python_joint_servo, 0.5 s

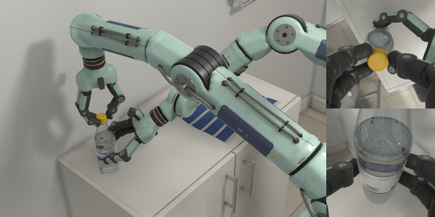R joints -19 76 5 69 108 16 -65, 780 264 81, 48 70 -52, 83 -56 0, 51, tips 0 -37 176, 15 35 177, -15 36 178. L joints -6 61 -17 38 -35 98 37, 783 266 218, 0 0 -100, -37 -93 0, 19, tips 0 20 175, 15 -21 177, -15 -22 177. Torso joints 537. Camera -161 951 1119, 56 -56 -61, -73 -69 -4
right.servo_j([-0.331, 1.335, 0.089, 1.209, 1.882, 0.281, -1.137])
right.gripper.move(0.051)
right.move_thumb(0.000, -0.037, 0.176)
right.move_index(0.015, 0.035, 0.177)
right.move_middle(-0.015, 0.036, 0.178)
left.servo_j([-0.110, 1.058, -0.299, 0.664, -0.612, 1.710, 0.644])
left.gripper.move(0.019)
left.move_thumb(0.000, 0.020, 0.175)
left.move_index(0.015, -0.021, 0.177)
left.move_middle(-0.015, -0.022, 0.177)
torso.move(0.537)

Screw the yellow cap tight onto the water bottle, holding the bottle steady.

right.servo_j([-0.327, 1.337, 0.094, 1.206, 1.873, 0.279, -1.130])
right.gripper.move(0.036)
right.move_thumb(0.000, -0.019, 0.171)
right.move_index(0.015, 0.022, 0.175)
right.move_middle(-0.015, 0.022, 0.175)
left.servo_j([-0.071, 1.051, -0.182, 0.669, -0.722, 1.715, -0.193])
left.gripper.move(0.005)
left.move_thumb(0.000, -0.005, 0.163)
left.move_index(0.015, 0.000, 0.169)
left.move_middle(-0.015, -0.001, 0.170)
